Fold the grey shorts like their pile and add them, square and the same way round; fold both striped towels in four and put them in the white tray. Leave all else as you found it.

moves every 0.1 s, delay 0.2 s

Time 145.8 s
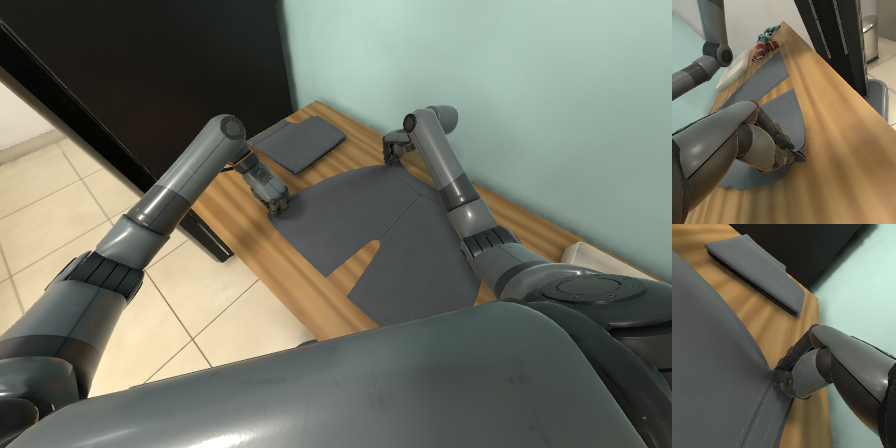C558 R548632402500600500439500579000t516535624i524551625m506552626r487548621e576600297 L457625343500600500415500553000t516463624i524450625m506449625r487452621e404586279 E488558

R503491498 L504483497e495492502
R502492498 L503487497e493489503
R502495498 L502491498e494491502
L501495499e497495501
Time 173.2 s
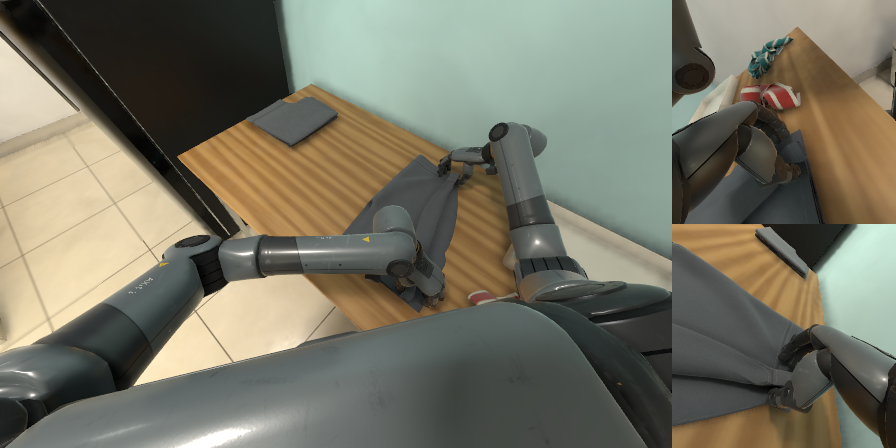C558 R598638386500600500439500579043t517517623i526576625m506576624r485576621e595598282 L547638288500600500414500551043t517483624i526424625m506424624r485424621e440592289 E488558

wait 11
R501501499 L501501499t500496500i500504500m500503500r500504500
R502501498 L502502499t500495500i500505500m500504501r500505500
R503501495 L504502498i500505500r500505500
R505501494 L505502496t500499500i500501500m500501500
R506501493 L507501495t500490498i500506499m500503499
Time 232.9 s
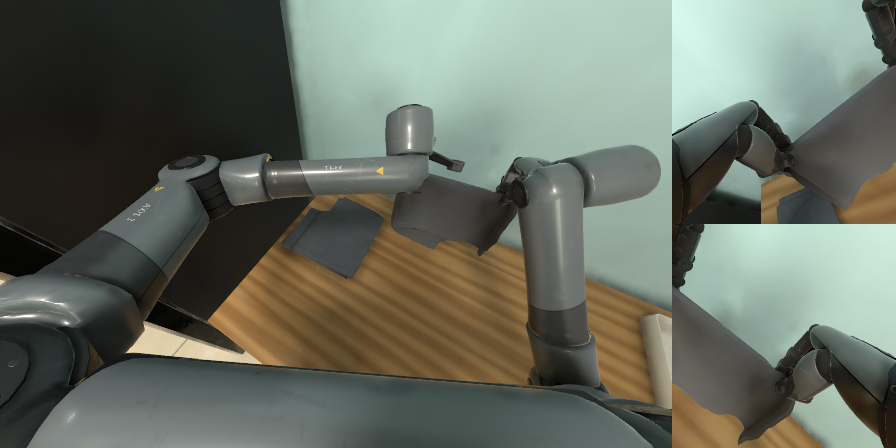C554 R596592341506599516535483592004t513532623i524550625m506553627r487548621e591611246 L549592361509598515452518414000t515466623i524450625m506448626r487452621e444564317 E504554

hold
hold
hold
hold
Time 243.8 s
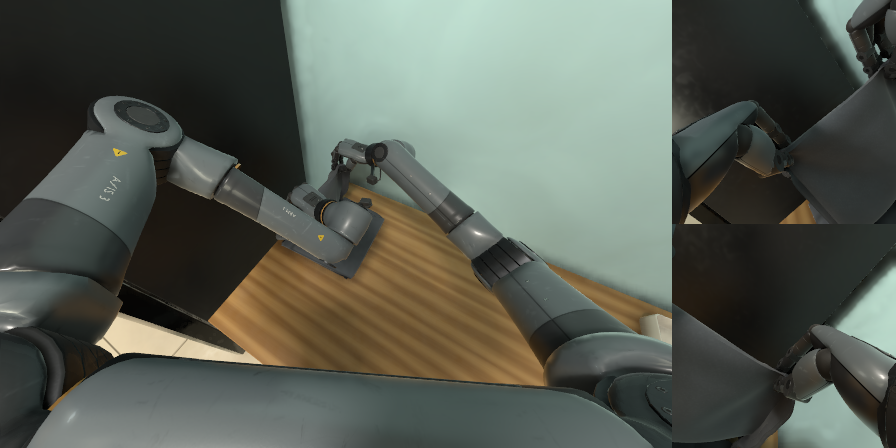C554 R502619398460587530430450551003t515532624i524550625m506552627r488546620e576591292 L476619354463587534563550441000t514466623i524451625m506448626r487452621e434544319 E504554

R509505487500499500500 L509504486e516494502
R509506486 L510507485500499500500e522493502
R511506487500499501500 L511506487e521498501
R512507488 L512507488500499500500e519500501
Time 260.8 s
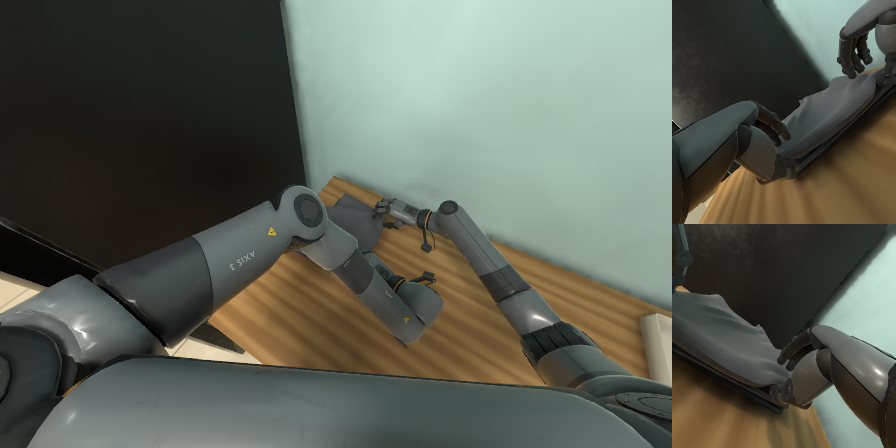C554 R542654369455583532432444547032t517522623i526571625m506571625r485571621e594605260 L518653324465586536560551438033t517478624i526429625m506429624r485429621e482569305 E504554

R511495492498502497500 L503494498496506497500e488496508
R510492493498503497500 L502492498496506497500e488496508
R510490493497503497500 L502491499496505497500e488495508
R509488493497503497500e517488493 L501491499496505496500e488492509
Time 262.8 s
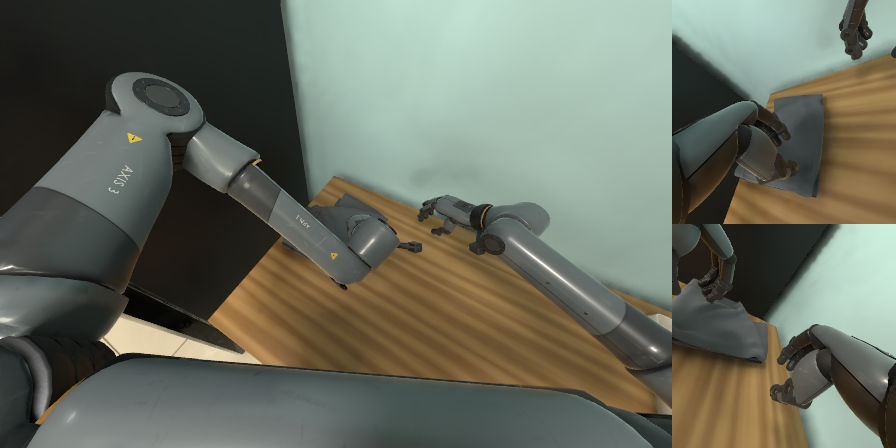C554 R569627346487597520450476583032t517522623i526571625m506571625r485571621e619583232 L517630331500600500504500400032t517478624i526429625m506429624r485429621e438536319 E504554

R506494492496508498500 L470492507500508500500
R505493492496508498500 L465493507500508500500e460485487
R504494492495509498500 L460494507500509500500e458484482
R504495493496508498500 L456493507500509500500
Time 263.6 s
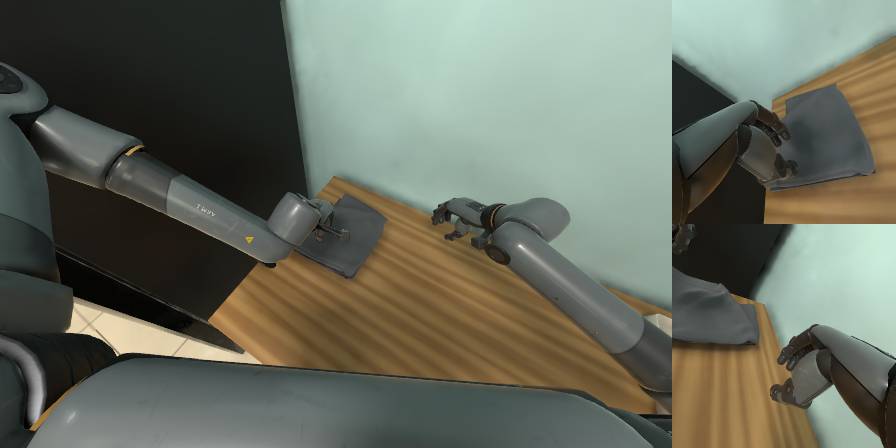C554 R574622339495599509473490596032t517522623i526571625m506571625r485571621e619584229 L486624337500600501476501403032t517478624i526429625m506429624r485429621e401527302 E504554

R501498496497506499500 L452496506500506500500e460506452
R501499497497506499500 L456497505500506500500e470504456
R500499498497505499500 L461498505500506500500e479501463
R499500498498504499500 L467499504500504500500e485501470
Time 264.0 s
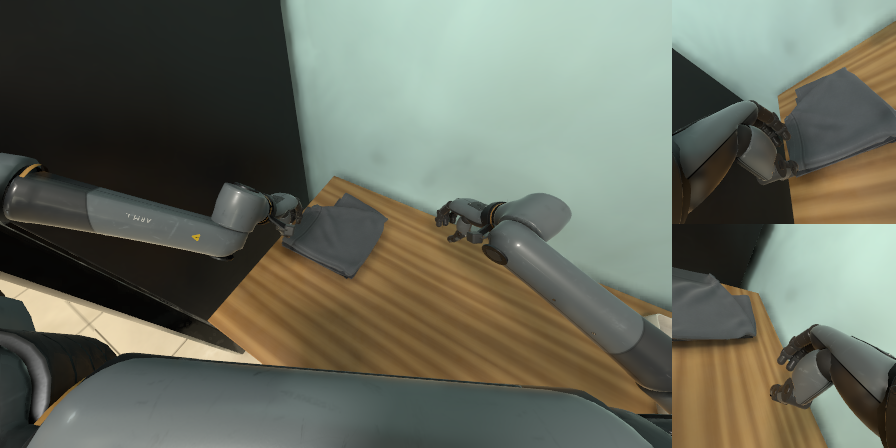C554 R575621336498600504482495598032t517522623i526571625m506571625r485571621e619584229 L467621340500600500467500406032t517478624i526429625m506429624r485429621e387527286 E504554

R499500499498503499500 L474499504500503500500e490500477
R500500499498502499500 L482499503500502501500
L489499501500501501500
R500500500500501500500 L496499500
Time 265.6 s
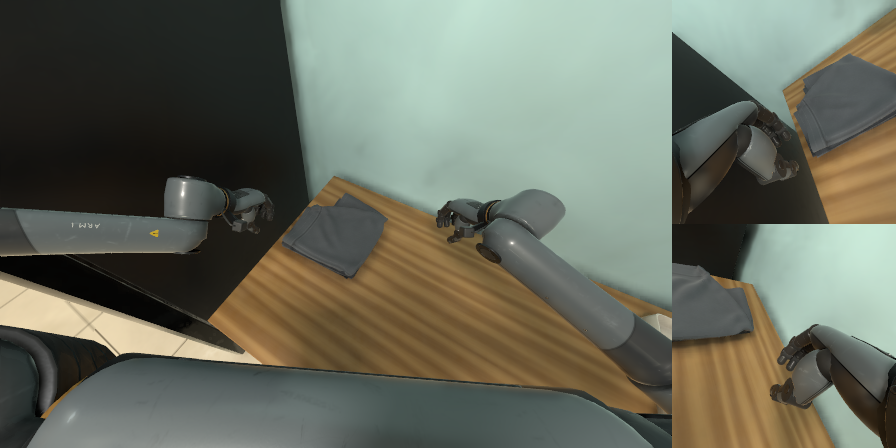C554 R574621336500600500490500599032t517522623i526571625m506571625r485571621e618585231 L449621342500600500459500409032t517478624i526429625m506429624r485429621e379527270 E504554

B495500519
B492500530
B488500540
B485499548
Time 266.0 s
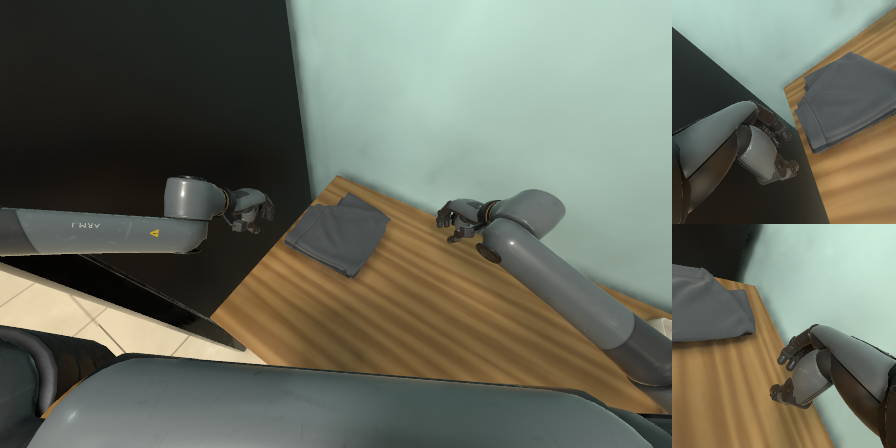C554 R574621336500600500490500599032t517522623i526571625m506571625r485571621e618585231 L449621342500600500459500409032t517478624i526429625m506429624r485429621e379527270 E504554

R499499499 L498499498 B483499555
B482499561
B480499567
R499500500500499500500 B478498572
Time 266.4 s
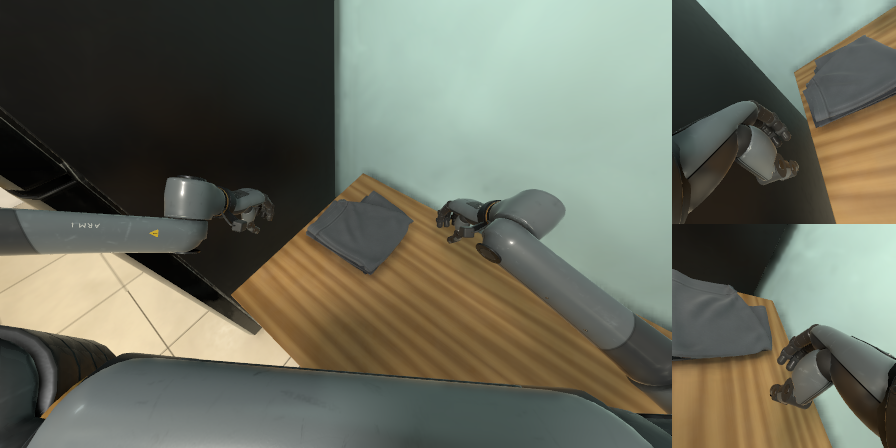C554 R574621336500600500490500599032t517522623i526571625m506571625r485571621e618585231 L449621342500600500459500409032t517478624i526429625m506429624r485429621e379527270 E504554

B477498576
B476498578
B476498577
B476498578
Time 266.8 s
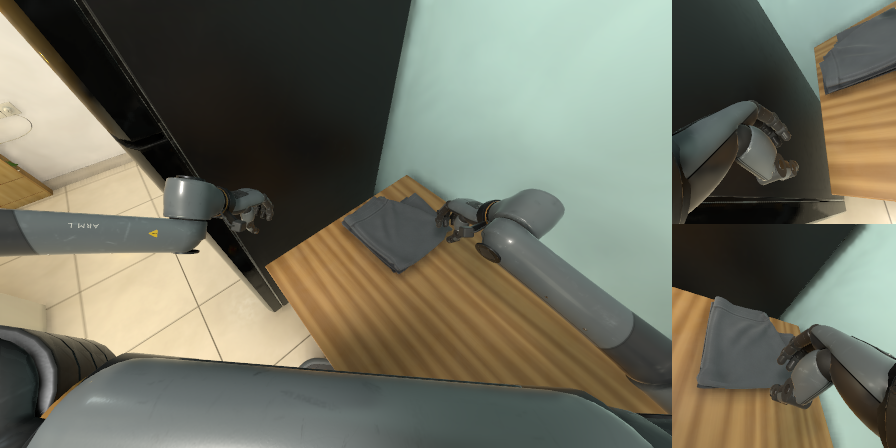C554 R574621336500600500489500599032t517522623i526571625m506571625r485571621e618585231 L449621342500600500459500409032t517478624i526429625m506429624r485429621e379527270 E504554

B476498576
B477498574
B478498570
B480498565
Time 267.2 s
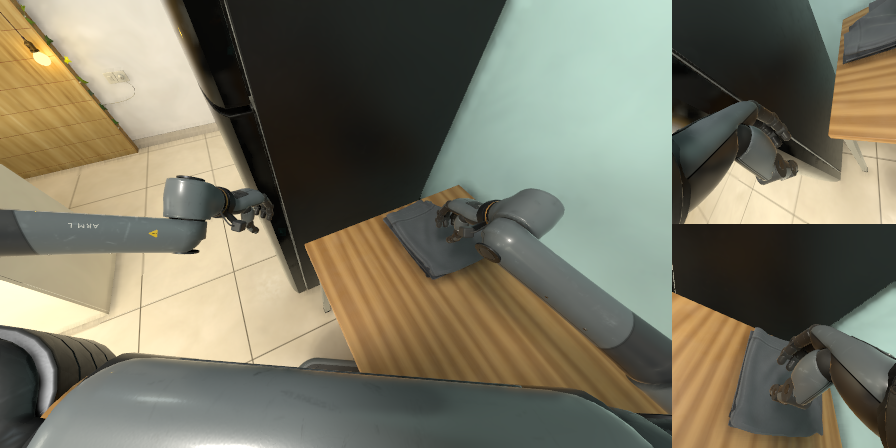C554 R574621336500600500489500599032t517522623i526571625m506571625r485571621e619585232 L449621342500600500459500409032t517478624i526429625m506429624r485429621e379527270 E504554

B482499559
B484499552
R502501501 B486499546
B489499538
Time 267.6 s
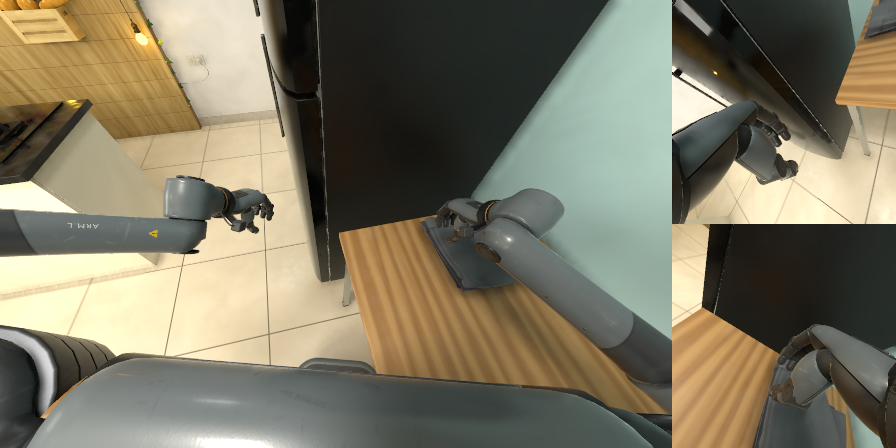C554 R574621336500600500489500599032t517522623i526571625m506571625r485571621e618585233 L449620342500600500459500409032t517478624i526429625m506429624r485429621e378527267 E504554

R501500500 L501500500 B492499528
R501500500 B494499518
R501501500500501500500 B497499509
L502500501 B497499502
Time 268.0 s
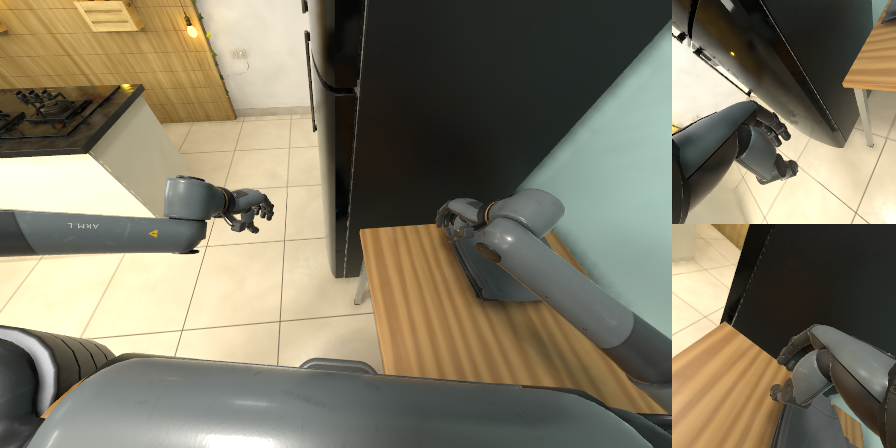C554 R574621336500600500489500599032t517522623i526571625m506571625r485571621e619585232 L449620342500600500459500409032t517478624i526429625m506429624r485429621e379527269 E504554

R501500500 B490499500
B481499500
B472500498
B463500496
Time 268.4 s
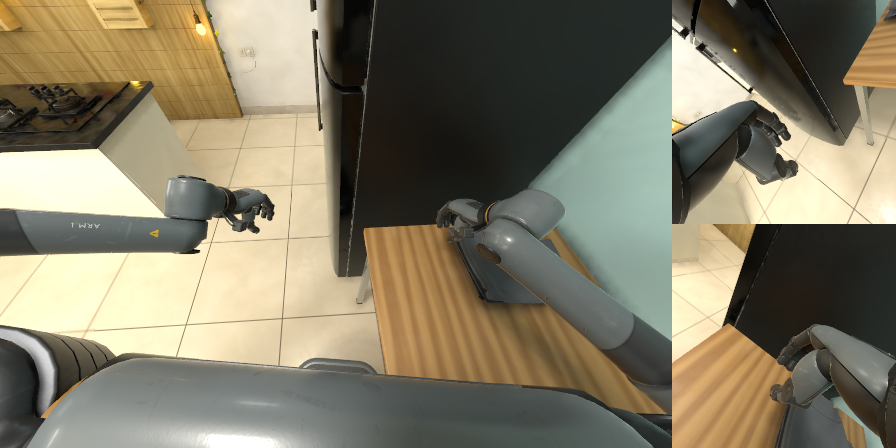C554 R574621335500600500490500600032t517522623i526571625m506571625r485571621e618585230 L449621341500600500459500409032t517478624i526429625m506429624r485429621e379527269 E504554

B455500496
B449500497
B443500497
B438500497
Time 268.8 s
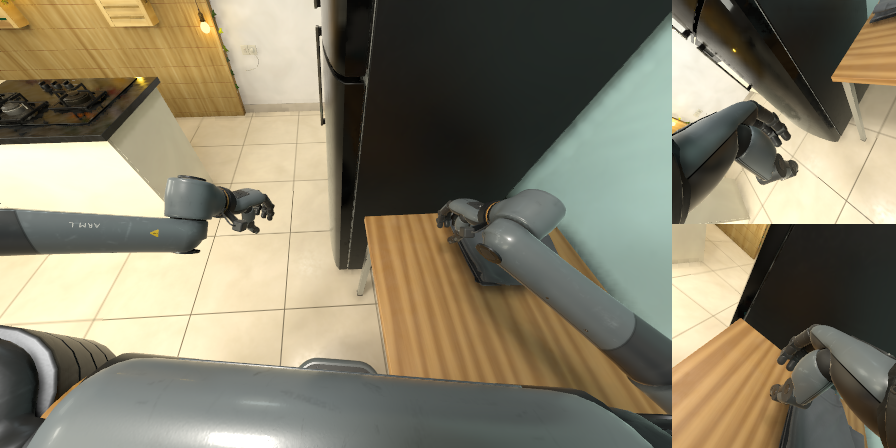C554 R575621335500600500490500599032t517522623i526571625m506571625r485571621e619585231 L450621342500600500459500409032t517478624i526429625m506429624r485429621e379527270 E504554

B436500497
B433501497
B431501497
B432501499
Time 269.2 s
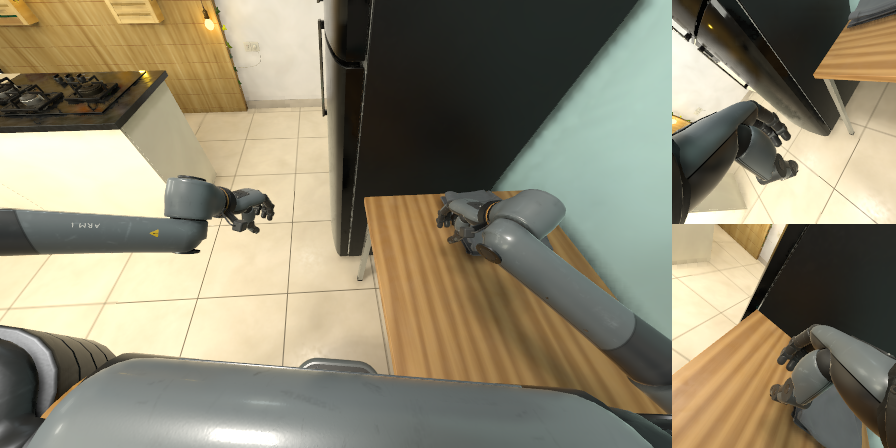C554 R575621336500600500490500599032t517522623i526571625m506571625r485571621e618585227 L450620342500600500459500409032t517478624i526429625m506429624r485429621e379527267 E504554

B436501500
B438501500
B442500501
B447500502
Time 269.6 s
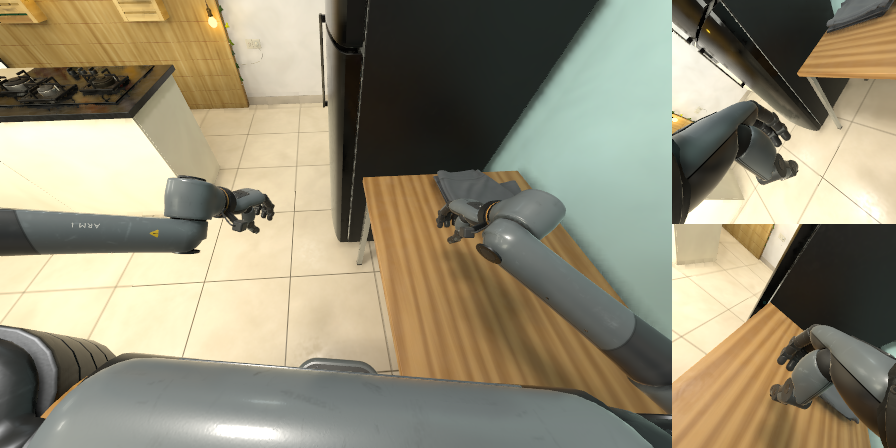C554 R574621336500600500490500599032t517522623i526571625m506571625r485571621e618585228 L450620342500600500459500409032t517478624i526429625m506429624r485429621e379527268 E504554

B453500501
B461500499
B469500500
B478500500
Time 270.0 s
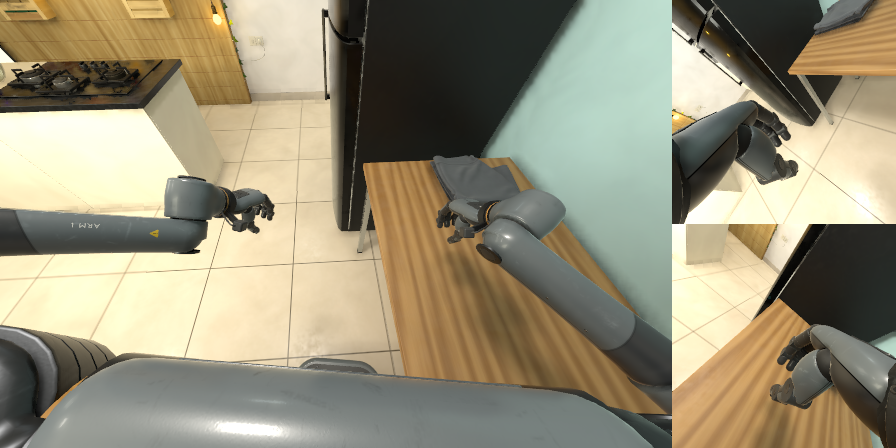C554 R575620336500600500490500599032t517522623i526571625m506571625r485571621e618585230 L450620342500600501459500409032t517478624i526429625m506429624r485429621e379527269 E504554

B487500500
hold
B500500497
B501500490
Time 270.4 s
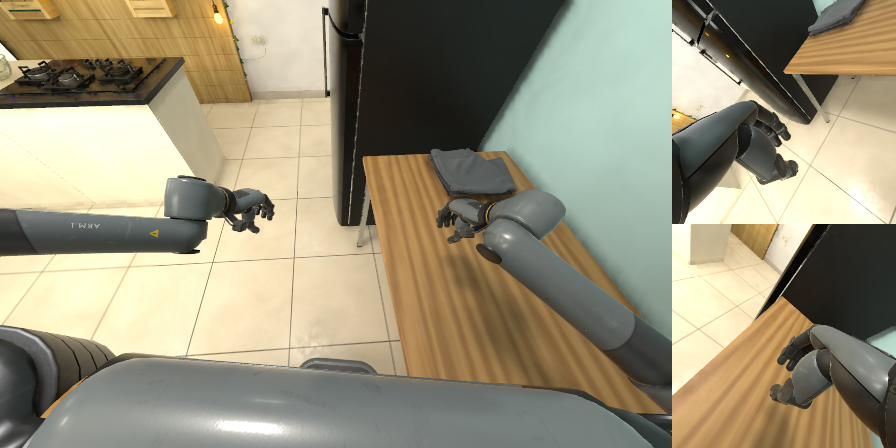C554 R575620336500600500490500599032t517522623i526571625m506571625r485571621e619585232 L450620342500600501459500409032t517478624i526429625m506429624r485429621e379527271 E504554

B501500481
B502500473
B502500467
L501500501 B502500461
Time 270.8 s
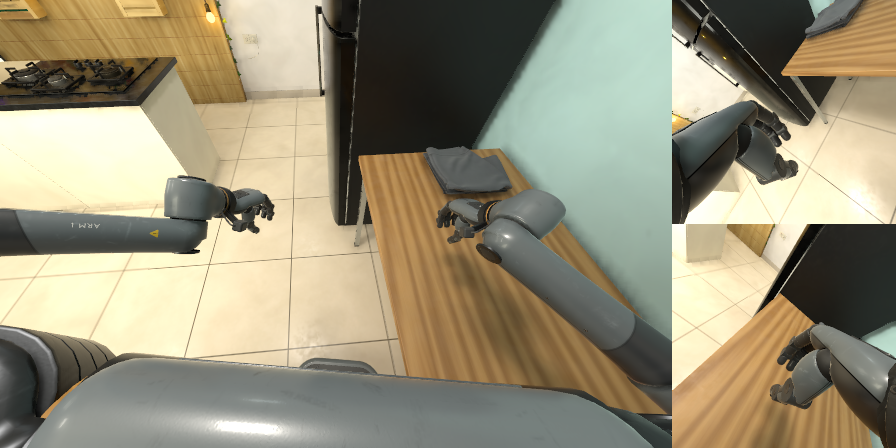C554 R575621335500600500490500600032t517522623i526571625m506571625r485571621e619585231 L450621342500600500459500409032t517478624i526429625m506429624r485429621e379527270 E504554

R501501500 B502500455
L501500501 B502500449
L501500499500501500500 B502500444
R501499499 L501499499 B503500438
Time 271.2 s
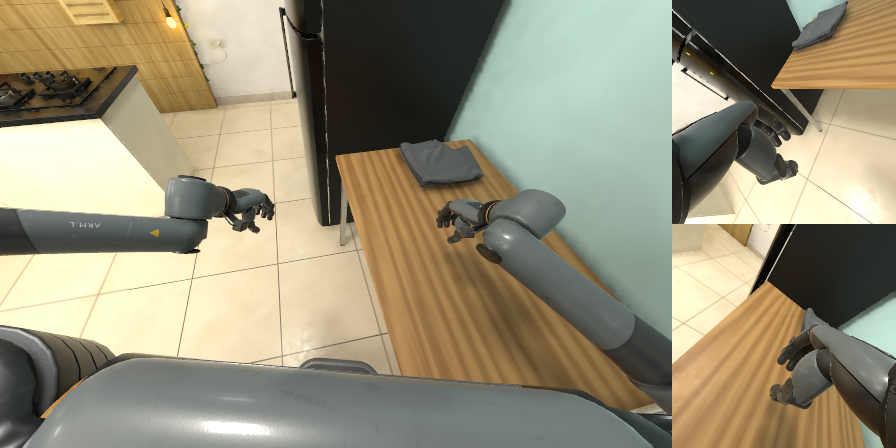C554 R575621335500600500490500600032t517522623i526571625m506571625r485571621e619585228 L450621342500600500459500409032t517478624i526429625m506429624r485429621e380527273 E504554

B503500434
L501500501 B503500430
B503500426
B504500422
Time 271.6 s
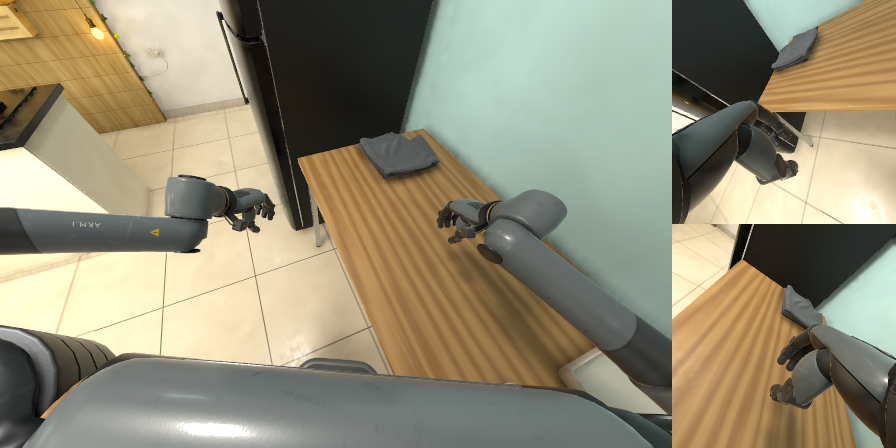C554 R575621335500600500490500599032t517522623i526571625m506571625r485571621e619585228 L450620342500600500459500409032t517478624i526429625m506429624r485429621e381527274 E504554

B504500420
R501500500 B504500418
B503500418
B504500417
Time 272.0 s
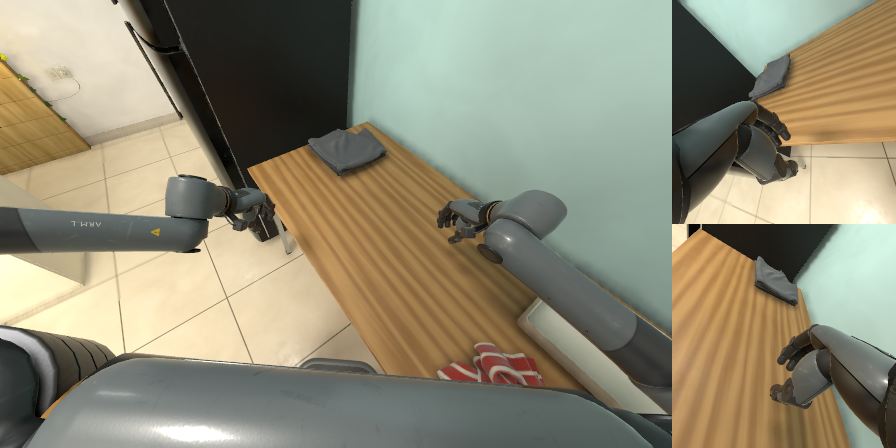C554 R575621335500600500490500599032t517522623i526571625m506571625r485571621e619585227 L450621342500600500459500409032t517478624i526429625m506429624r485429621e381527275 E504554

B504500416
B504500417
B503500417
B503500420
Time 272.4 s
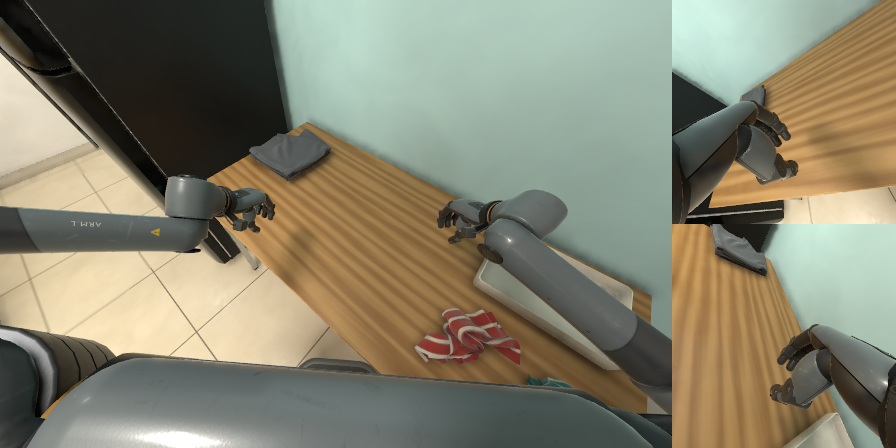C554 R575621335500600500490500599032t517522623i526571625m506571625r485571621e619585227 L450621342500600500459500409032t517478624i526429625m506429624r485429621e381527275 E504554

B504500424
B504500426
B503500429
B503500434
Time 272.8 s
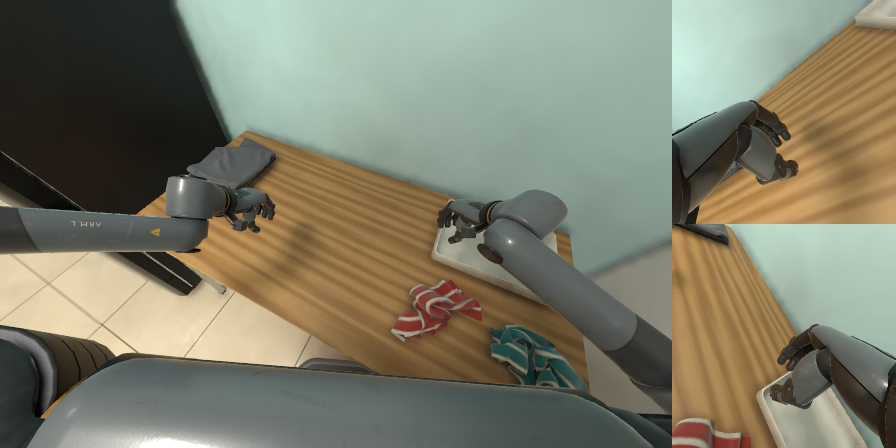C554 R575621335500600500490500599032t517522623i526571625m506571625r485571621e618585231 L450620342500600500459500409032t517478624i526429625m506429624r485429621e379527271 E504554

B503500439
B503500444
R499500500 B502500450
L499500499 B502500456
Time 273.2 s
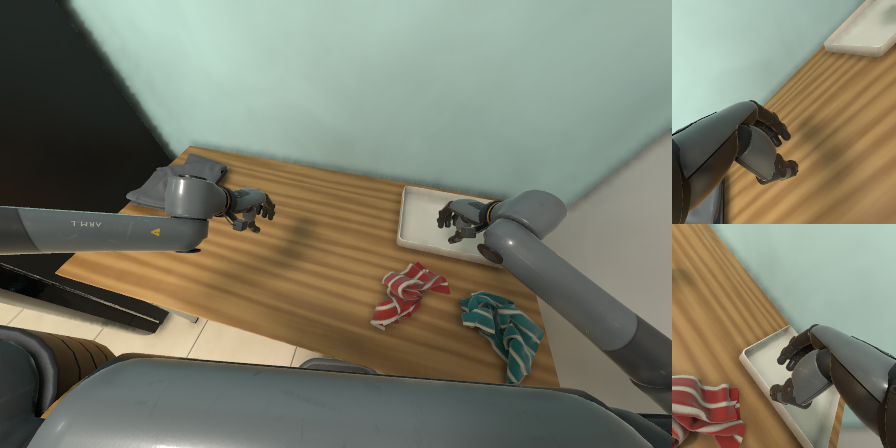C554 R575621335500600500490500599032t517522623i526571625m506571625r485571621e618585231 L450620342500600500459500409032t517478624i526429625m506429624r485429621e379527271 E504554

L499500499 B502500462
B502500468
B501500475
R499500500 L499500500 B501500482
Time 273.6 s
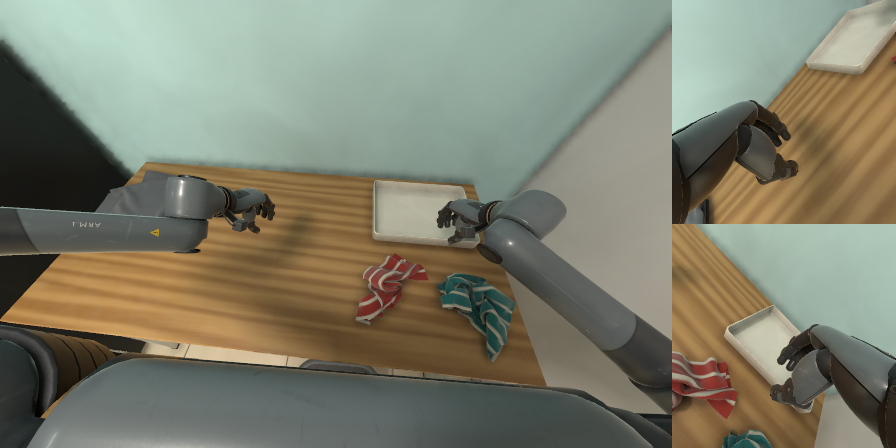C554 R575621335500600500490500599032t517522623i526571625m506571625r485571621e618585231 L450620342500600500459500409032t517478624i526429625m506429624r485429621e379527271 E504554

B501500489
hold
hold
hold
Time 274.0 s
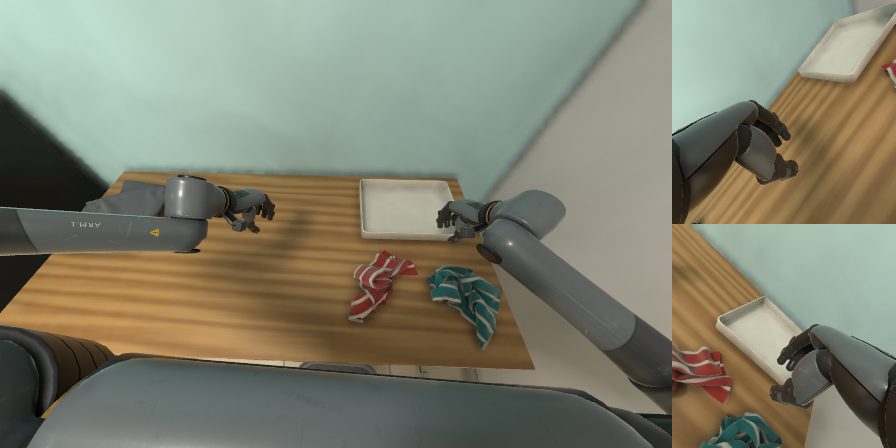C554 R575621335500600500490500599032t517522623i526571625m506571625r485571621e618585231 L450621342500600500459500409032t517478624i526429625m506429624r485429621e379527270 E504554

B500500500
Le497507497
Le496511495
Le496510495
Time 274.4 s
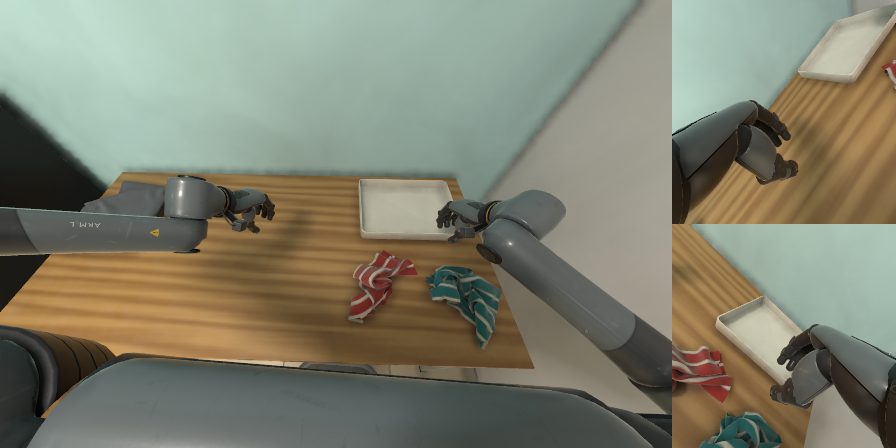C554 R575621335500600500490500599032t517522623i526571625m506571625r485571621e619585231 L450621342500600500459500409032t517478624i526429625m506429624r485429621e379527270 E504554

Le496510495
hold
Le497510496
hold
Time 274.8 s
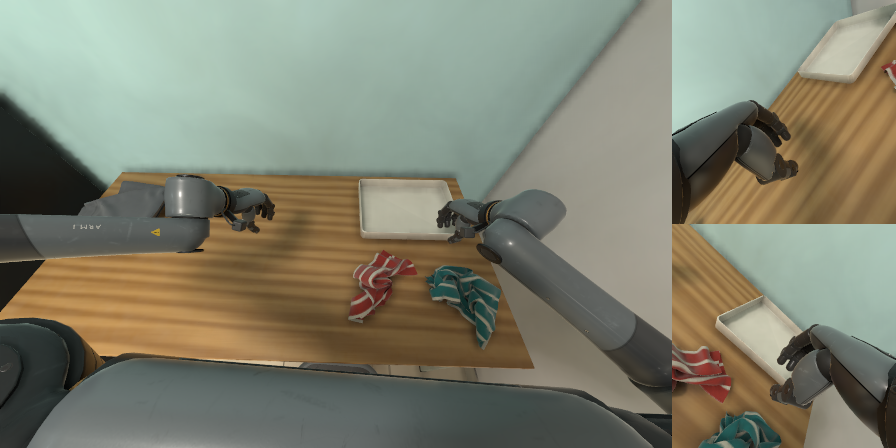C554 R575621335500600500490500599032t517522623i526571625m506571625r485571621e619585231 L450620342500600500458500409032t517478624i526429625m506429624r485429621e377532268 E504554

Le497510496
Le497512496
Le497513495
Le497511495
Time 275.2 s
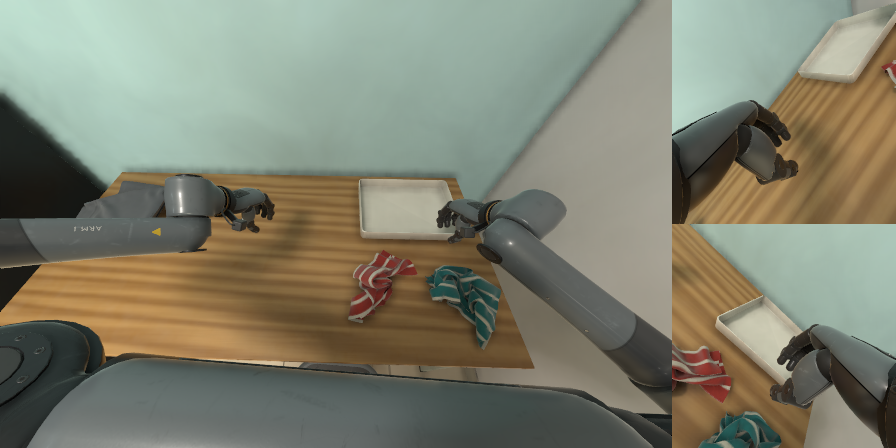C554 R575621335500600500490500599032t517522623i526571625m506571625r485571621e618585231 L450621342500600500458500409032t517478624i526429625m506429624r485429621e376537266 E504554

Le498511496
Le498512496
Le498516495
Le498518494
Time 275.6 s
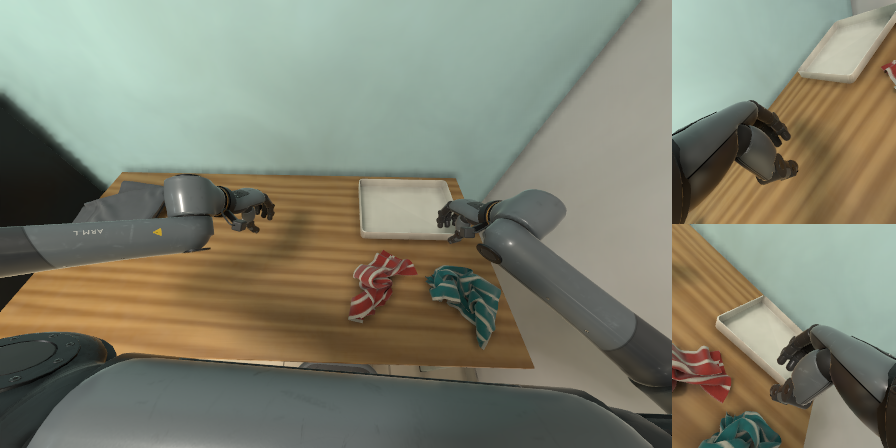C554 R575621335500600500490500599032t517522623i526571625m506571625r485571621e619585231 L450620342500600500458500409032t517478624i526429625m506429624r485429621e375541265 E504554

Le497519494
Le499523494
L500500500500499500500e499528491
L500501500e500531490
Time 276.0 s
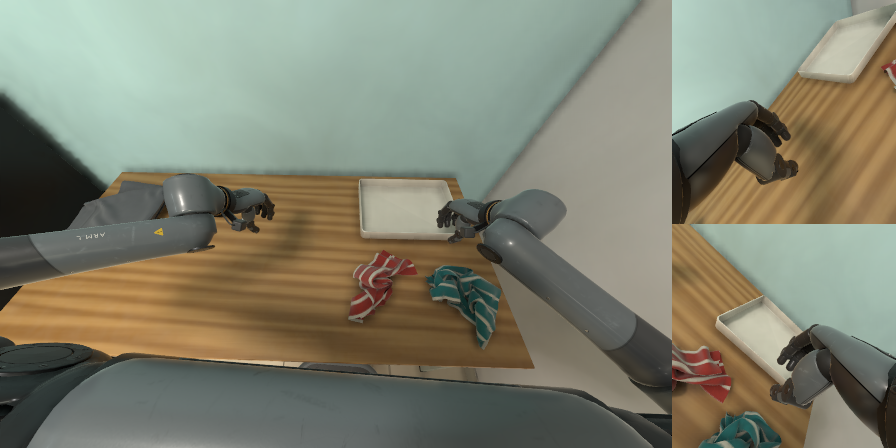C554 R575621335500600500490500599032t517522623i526571625m506571625r485571621e619585231 L450620342500600500458500409032t517478624i526429625m506429624r485429621e374548262 E504554

Le503536490
Le506541489
Le509544487
Le513546487
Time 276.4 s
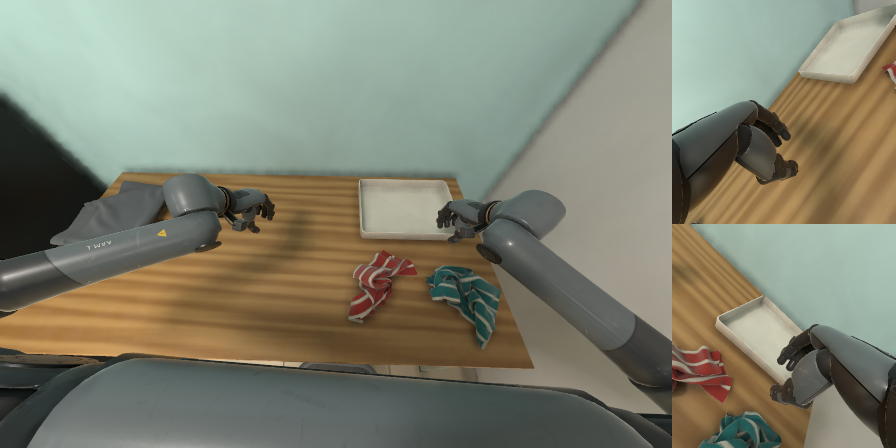C554 R575621335500600500490500599032t517522623i526571625m506571625r485571621e618585231 L450621342500600500459500409032t517478624i526429625m506429624r485429621e374562258 E504554

L500501499e518547488
Le518538491
hold
hold
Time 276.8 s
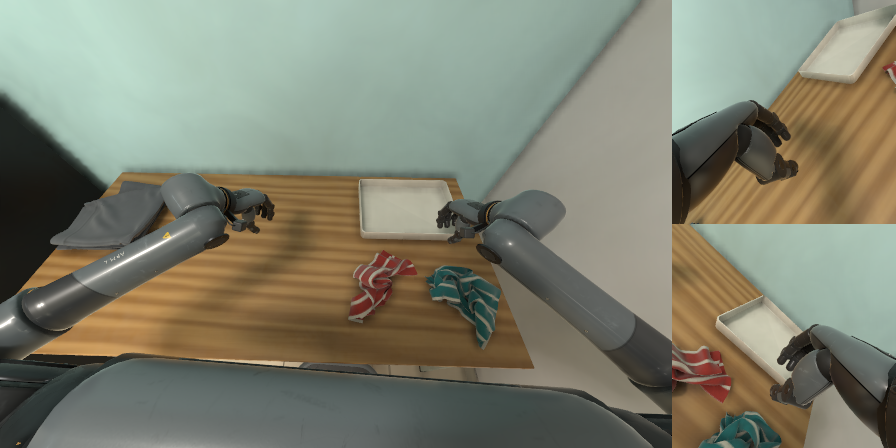C554 R575621335500600500490500599032t517522623i526571625m506571625r485571621e619585231 L450620342500600500459500409032t517478624i526429625m506429624r485429621e380582252 E504554

hold
E490501
E465505
E435510
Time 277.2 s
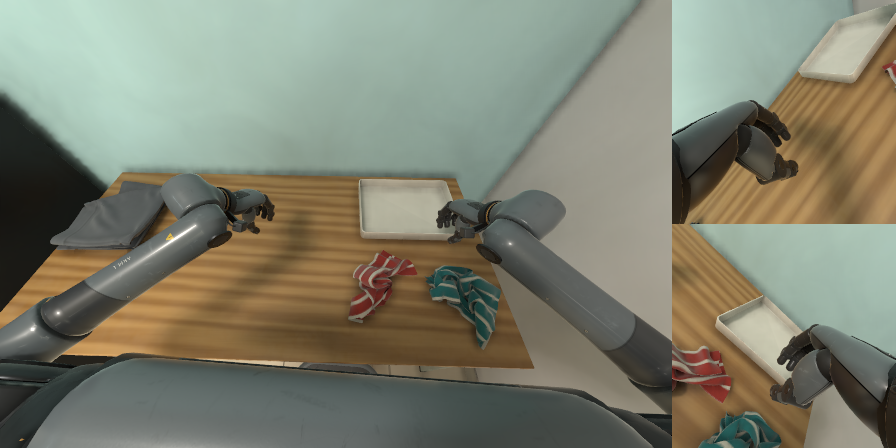C554 R575621335500600500490500599032t517522623i526571625m506571625r485571621e618585231 L450621342500600500458500409032t517478624i526429625m506429624r485429621e382586251 E504554

E414513
E413514
E434510
hold
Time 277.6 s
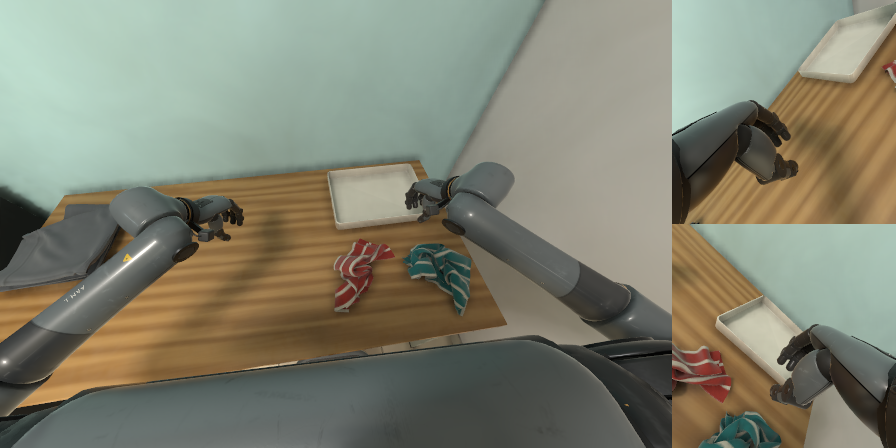C556 R544620353500600500463500593032t517522623i526571625m506571625r485571621e615584264 L422620325500600500485500401032t517478624i526429625m506429624r485429621e382586219 E488556

hold
hold
hold
hold
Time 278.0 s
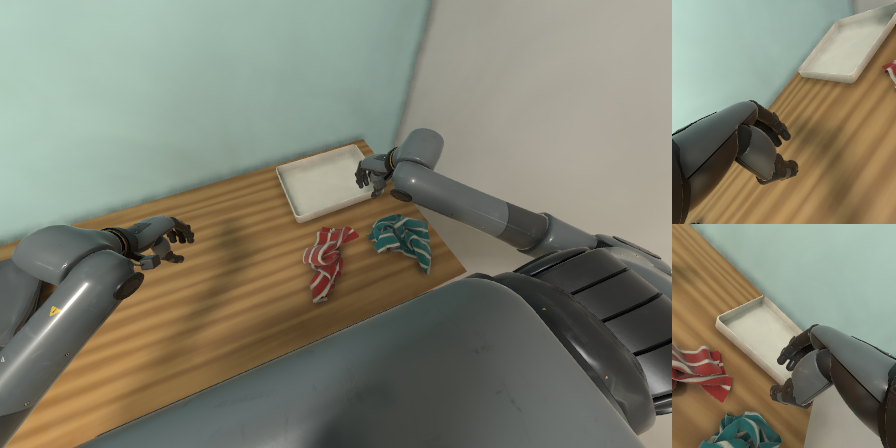C558 R523620359500600500448500585032t517522623i526571625m506571625r485571621e608584284 L408620311500600500502500400032t517478624i526429625m506429624r485429621e386585200 E478558

hold
Lt500501500i500499500r500499500
L504500502t500504500i500496500m500496500r500496500
L510500504
L518500508500501500500
L525501512500502500500
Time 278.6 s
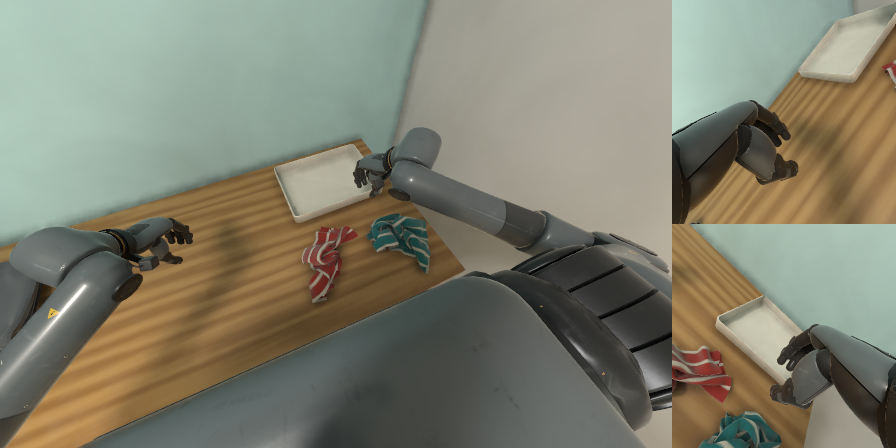C558 R522620359500600500447500585032t517522623i526571625m506571625r485571621e608584285 L409620311499600500503500400036t517479624i526427625m506427624r485427621e386586201 E478558

L532503515
L537505517500502500500
L539506517
L539507517500502499500
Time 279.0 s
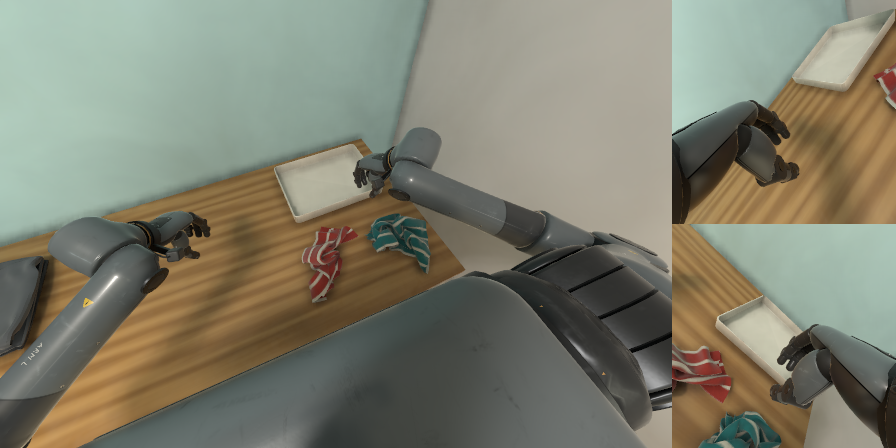C558 R522620359500600500447500585032t517522623i526571625m506571625r485571621e608584285 L418620316499600500501500400040t517481624i526425625m506425624r485425621e387590208 E478558

L538509517500503499500
L538511517500503500500
L538511517500502500500
L537512517500502500500
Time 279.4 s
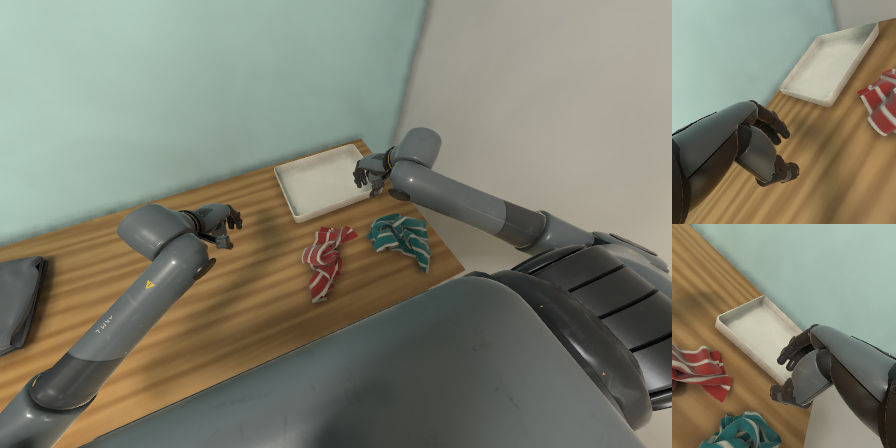C558 R522620359500600500447500585032t517522623i526571625m506571625r485571621e607584285 L435624323500600500497500400040t517481624i526425625m506425624r485425621e392598222 E478558

L536513516500502500500
L536514516501502499500
L535515516501503499500
L534515515
